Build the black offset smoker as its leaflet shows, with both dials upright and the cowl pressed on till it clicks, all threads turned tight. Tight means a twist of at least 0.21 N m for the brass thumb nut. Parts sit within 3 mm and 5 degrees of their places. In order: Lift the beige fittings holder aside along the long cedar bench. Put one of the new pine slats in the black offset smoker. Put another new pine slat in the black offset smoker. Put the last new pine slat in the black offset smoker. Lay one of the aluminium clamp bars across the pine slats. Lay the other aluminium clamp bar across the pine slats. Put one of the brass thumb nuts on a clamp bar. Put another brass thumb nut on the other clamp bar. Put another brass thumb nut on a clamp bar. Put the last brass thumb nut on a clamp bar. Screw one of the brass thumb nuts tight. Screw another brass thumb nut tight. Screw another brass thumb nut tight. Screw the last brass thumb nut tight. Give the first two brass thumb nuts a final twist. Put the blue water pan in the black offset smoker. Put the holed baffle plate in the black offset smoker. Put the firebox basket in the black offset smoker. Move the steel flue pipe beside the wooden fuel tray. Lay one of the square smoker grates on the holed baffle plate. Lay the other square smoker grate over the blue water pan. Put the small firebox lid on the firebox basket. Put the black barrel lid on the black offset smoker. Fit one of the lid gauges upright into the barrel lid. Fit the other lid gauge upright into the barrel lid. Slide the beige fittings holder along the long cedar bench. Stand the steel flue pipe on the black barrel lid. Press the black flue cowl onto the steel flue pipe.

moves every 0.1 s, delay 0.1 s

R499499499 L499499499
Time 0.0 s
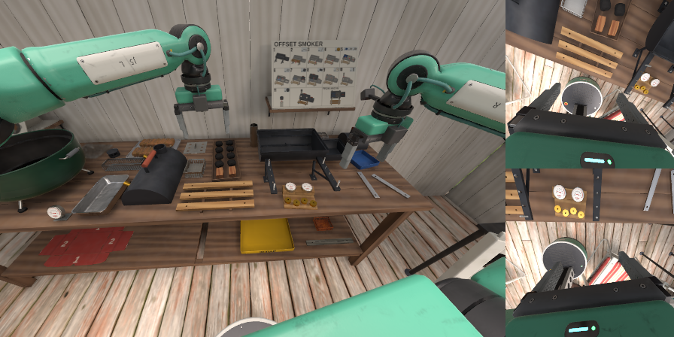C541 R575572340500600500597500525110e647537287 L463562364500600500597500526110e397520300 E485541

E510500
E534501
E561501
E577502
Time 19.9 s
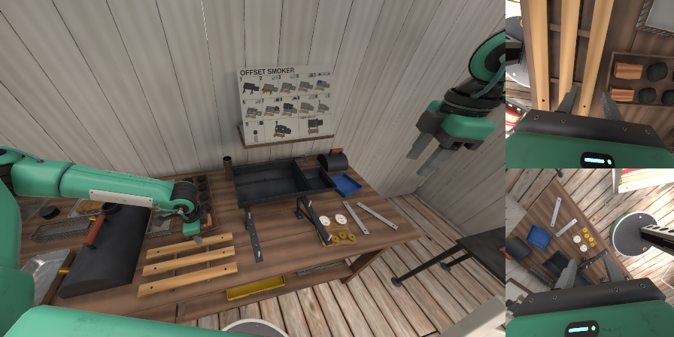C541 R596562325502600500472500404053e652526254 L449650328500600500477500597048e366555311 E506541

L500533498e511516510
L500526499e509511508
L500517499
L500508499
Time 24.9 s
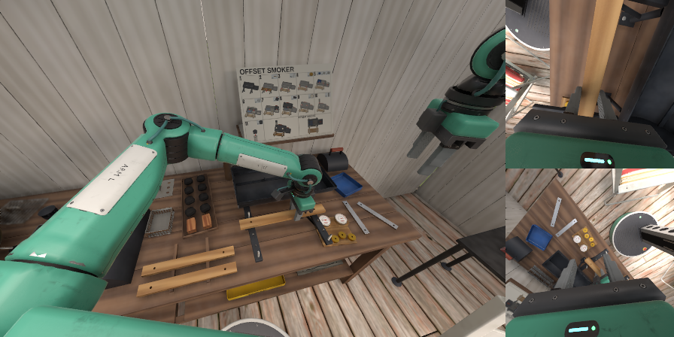C541 R595561324502600500472500404053e651525254 L536633340500600500477500597031e448552338 E506541

hold
L499500499
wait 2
L499500499500500500511
hold
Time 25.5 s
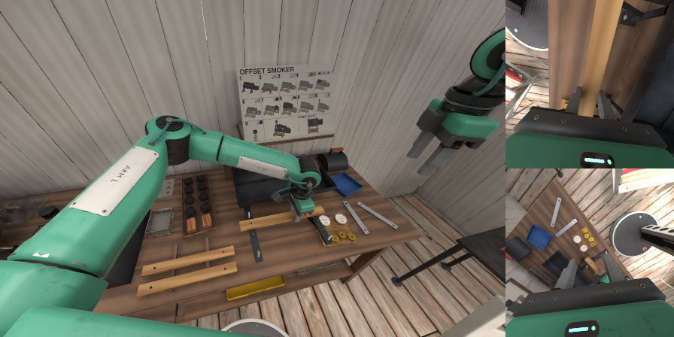C541 R595561324502600500472500404053e651525254 L536635340499600500477500597031e448553339 E506541

hold
hold
L498491499
L497477499
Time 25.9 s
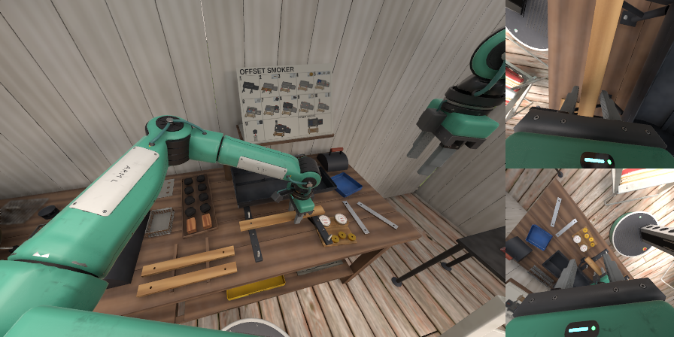C541 R595561324502600500472500404053e651525254 L536635340499600500477500597042e448553339 E506541

L487470496500500500506
L470475490
L456484486
L449492484
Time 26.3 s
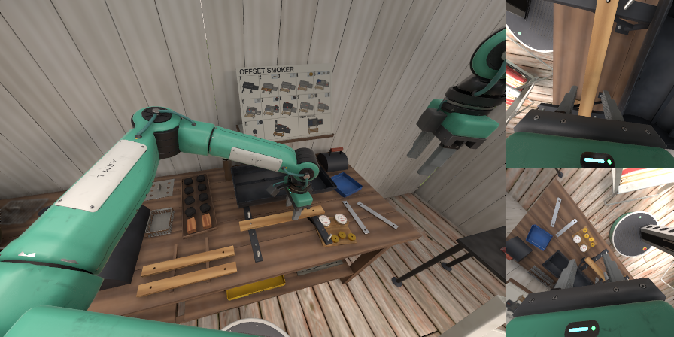C541 R595561324502600500472500404053e650525254 L530626338499600500477500597048e441547339 E506541

L447497483500499500500
L447499483e453492493
L447499483500500500500
L447500483
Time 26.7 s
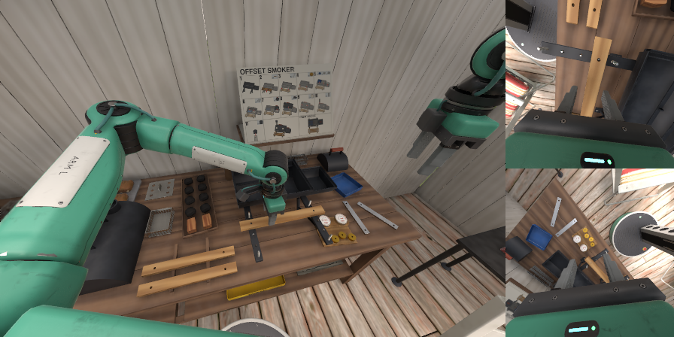C541 R595561324502600500472500404053e651525254 L509624331500600501476499597048e420543337 E506541

L447500483
L447500483
L447502483e450501479
L448506483e451502476
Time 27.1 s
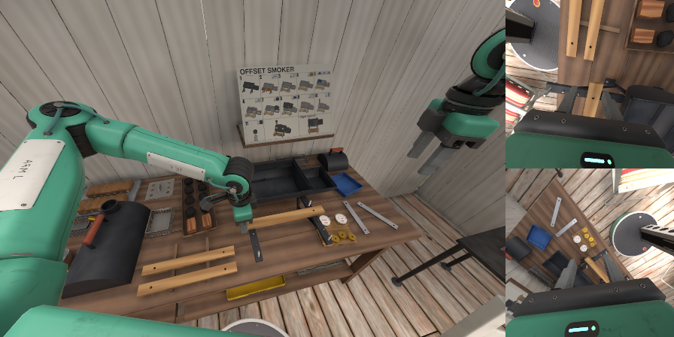C541 R595561324502600500472500404053e651525254 L487624324500600501477499597048e398542330 E506541

L451513484e455507475
L454522485e457516474
L459530487e463520476
L465537488e471521480
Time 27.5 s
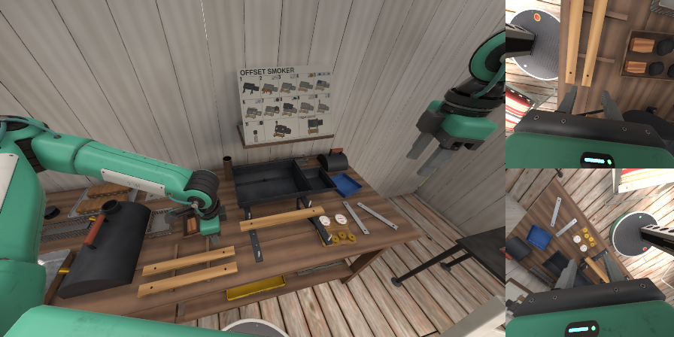C541 R596562324502600500472500404053e651525254 L466630318500600501477499597048e378546320 E506541

L473535490e479518485
L480528493e486515489
L487518496
hold
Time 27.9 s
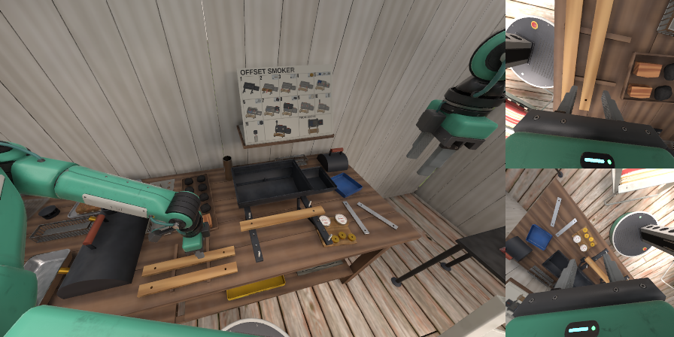C541 R596562325502600500472500404053e652525254 L454645314500600500477500597048e368555312 E506541

L499501499
hold
hold
L500512499
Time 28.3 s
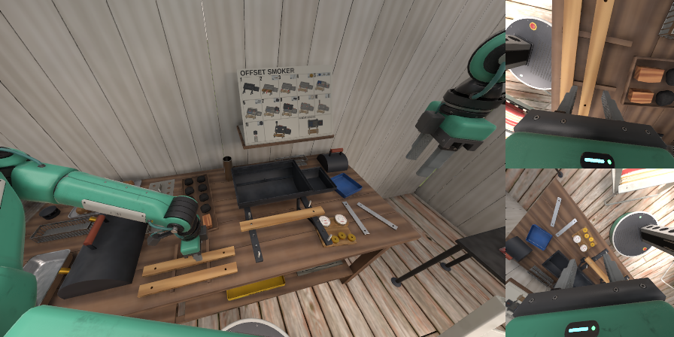C541 R596562325502600500472500404053e652526254 L452647313500600500477500597048e367556311 E506541

L500526499
L500533499
L500531500e509516507
L500524499
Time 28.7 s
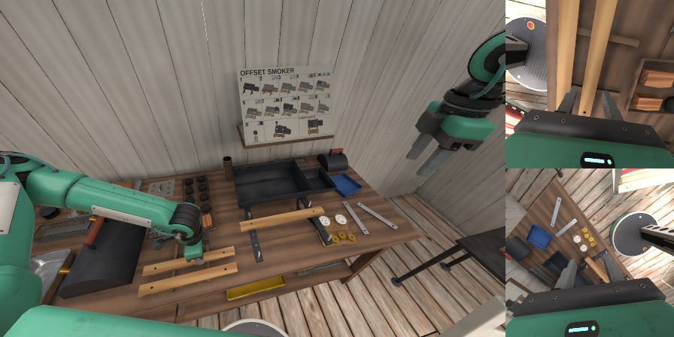C541 R596562325502600500472500404053e652526254 L452656313500600500477500597048e369562313 E506541

L501517499
L500508499
hold
L500499499
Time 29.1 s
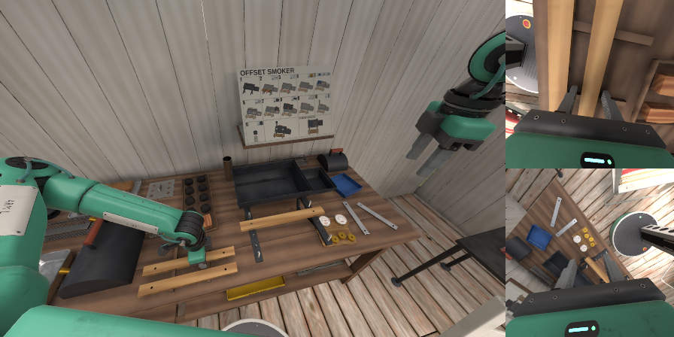C541 R596562324502600500472500404053e652526254 L452665313499600500477500597048e371566315 E506541

L500499500500500499460
L500499500500500499460
L499499499500500500460
L499499499500500500469
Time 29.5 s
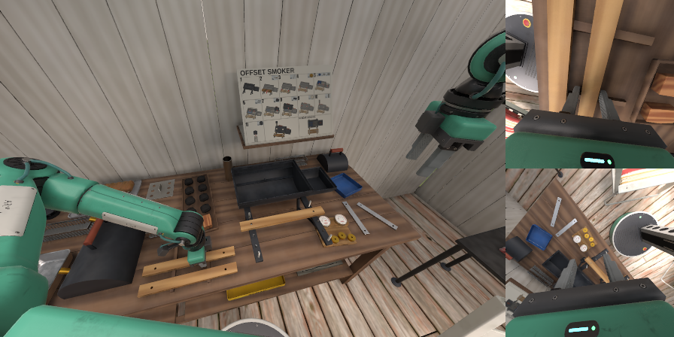C541 R596562325502600500472500404053e652526254 L452664314500600500477500597031e371566314 E506541

hold
hold
L500500499
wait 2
L500484499
L500468499
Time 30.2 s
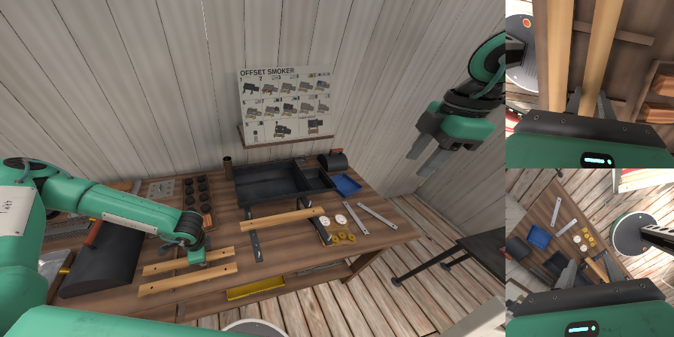C541 R596562325502600500472500404053e652526254 L452665313500600500477500597031e371566314 E506541

L499455499e492474494
L500448499e493469493
L504444500500500501500e498469496
L510446500e504471501
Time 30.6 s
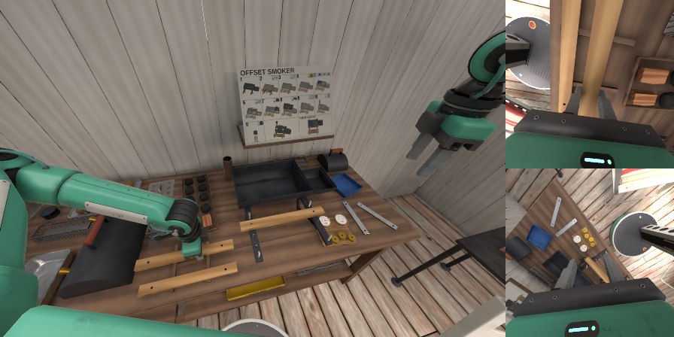C541 R596562324502600500472500404053e652525254 L453647314501600500477500597031e367556311 E506541

L523454501e517475513
L537465503e533479526
L548479504e546485535
L553490504e556492537
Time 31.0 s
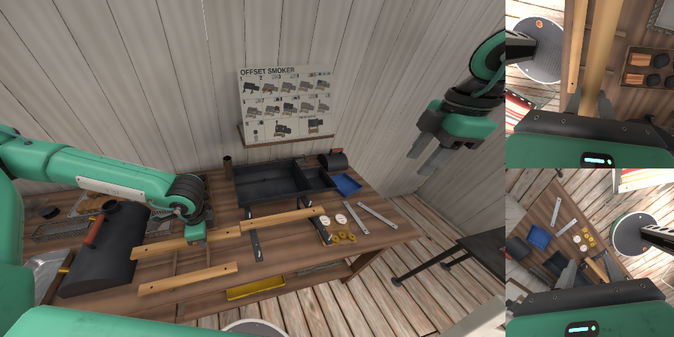C541 R596561325502600500472500404053e652525254 L462627314500600500476500597031e374544316 E506541

L555496504e558497534
L555497504e559498528
L554497503
L554497504
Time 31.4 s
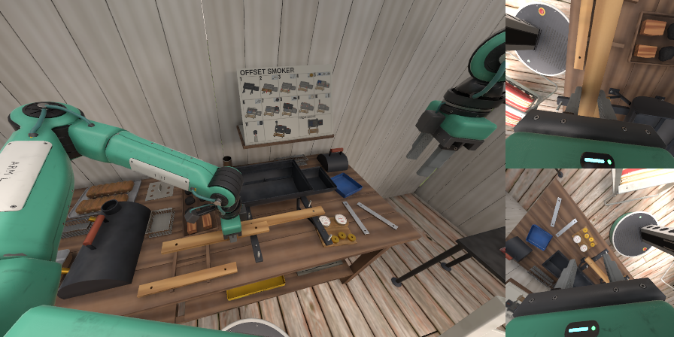C541 R595562324502600500472500404053e651525254 L488624317499600500477500597031e405541333 E506541

L554497504500501499500
L554498504
L554497504e553503508
L554497504e555500504
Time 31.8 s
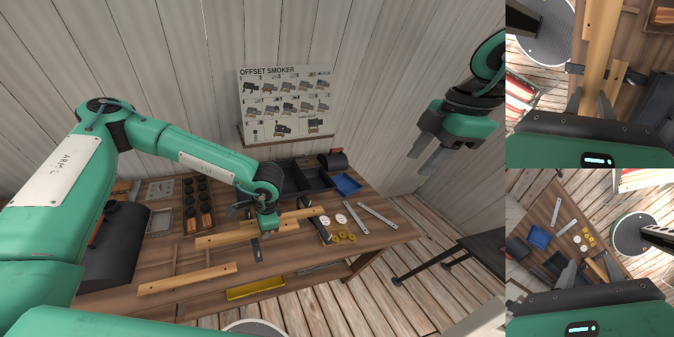C541 R595561324502600500472500404053e651525254 L509623319500600500477500597031e423543337 E506541

L553497504
L550498504
L541498503
L529498502
